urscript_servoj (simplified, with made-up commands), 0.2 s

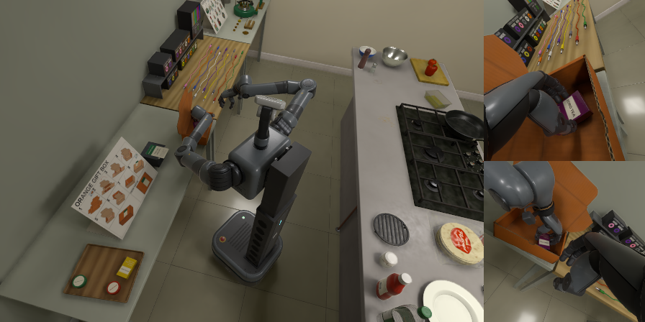R joints 33 106 -35 130 88 -42 21, 518 -298 1039, 0 0 -100, 91 41 0, 36, tips 17 21 123, 26 73 124, 6 73 125, -15 74 121. L joints 68 10 -70 66 44 -53 40, 639 -173 895, 2 -2 -100, -81 59 -2, 48, tips 17 -14 124, 26 -78 125, 6 -78 124, -15 -74 120. Torso joints 660. Base. Camera -364 704 2161, 36 -51 -78, -76 -65 7
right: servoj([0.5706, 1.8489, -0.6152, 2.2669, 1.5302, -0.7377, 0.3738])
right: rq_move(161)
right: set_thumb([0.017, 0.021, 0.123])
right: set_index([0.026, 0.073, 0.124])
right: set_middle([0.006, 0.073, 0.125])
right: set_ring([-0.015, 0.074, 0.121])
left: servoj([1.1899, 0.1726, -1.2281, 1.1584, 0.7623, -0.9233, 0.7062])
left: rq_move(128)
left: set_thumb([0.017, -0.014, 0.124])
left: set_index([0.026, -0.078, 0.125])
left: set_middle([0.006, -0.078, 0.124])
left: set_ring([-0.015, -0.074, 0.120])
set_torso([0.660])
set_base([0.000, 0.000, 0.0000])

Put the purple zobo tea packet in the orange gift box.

right: servoj([0.5742, 1.8356, -0.6154, 2.2558, 1.5314, -0.7483, 0.3669])
right: rq_move(160)
right: set_index([0.025, 0.073, 0.124])
right: set_middle([0.006, 0.073, 0.124])
left: servoj([1.1879, 0.1581, -1.2324, 1.1258, 0.7879, -0.9171, 0.6880])
left: rq_move(133)
left: set_middle([0.006, -0.078, 0.125])
left: set_ring([-0.015, -0.075, 0.121])
set_torso([0.659])
set_base([0.000, 0.000, 0.0001])
